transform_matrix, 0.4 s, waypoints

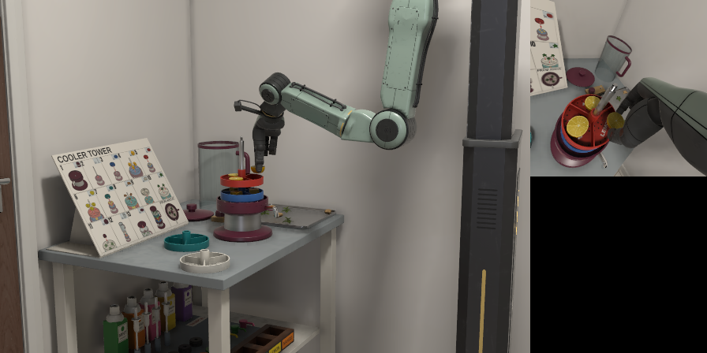R 539 -140 209, 10 4 -99, 39 -92 0, 20, tips 19 30 149, 20 84 150, 8 54 79, -14 50 70. Camera -238 1842 548, 35 -92 -17, -93 -36 -1
matrix: 0.915 0.392 0.099 0.539 0.390 -0.920 0.039 -0.140 0.106 0.003 -0.994 0.209; gripper: 0.020; thumb: 0.019 0.030 0.149; index: 0.020 0.084 0.150; middle: 0.008 0.054 0.079; ring: -0.014 0.050 0.070

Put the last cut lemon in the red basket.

matrix: 0.914 0.394 0.099 0.541 0.391 -0.919 0.042 -0.139 0.107 0.000 -0.994 0.206; gripper: 0.005; thumb: 0.020 0.036 0.148; index: 0.021 0.078 0.149; middle: 0.008 0.053 0.079; ring: -0.014 0.050 0.071
